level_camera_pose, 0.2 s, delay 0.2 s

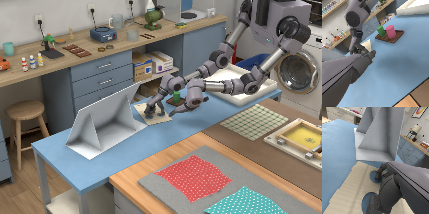R -37 1216 2071, 8 97 -21, -97 3 -22, 27, tips 16 17 108, 23 74 108, 5 44 74, -11 40 66, -27 37 59. L 137 1158 1919, 9 100 -3, 58 -7 -81, 30, tips 56 -104 74, 30 -144 97, 5 -153 102, -20 -145 97, -44 -119 89. Base. Camera 1212, 0 49 87, 100 0 0
R491804768508597479403503478027t500500500i500500500m500500500r500500500l500500500 L534790730509600497558493419030t500500500i500500500m500500500r500500500l500500500 B500500500

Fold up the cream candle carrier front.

R491804768508597479403503478026t500502501i500499502m500500501r500500499 Li500501500l500498497
